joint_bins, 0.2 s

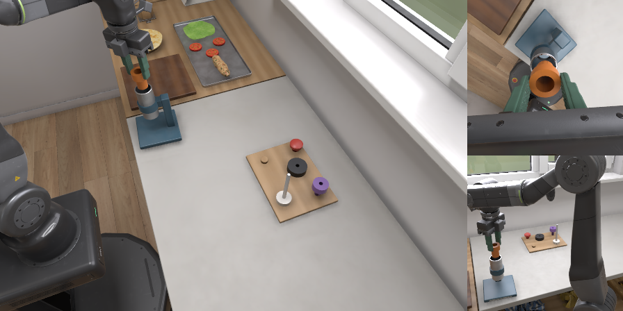R joints -44 18 84 0 78 0, 413 255 246, 0 0 -100, 70 -71 0, 41. Torso joints 391. Base. Camera 413 -505 792, 20 57 -79, 93 -36 -2

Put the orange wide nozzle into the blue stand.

127 132 136 128 116 129 71 128 128 128 128
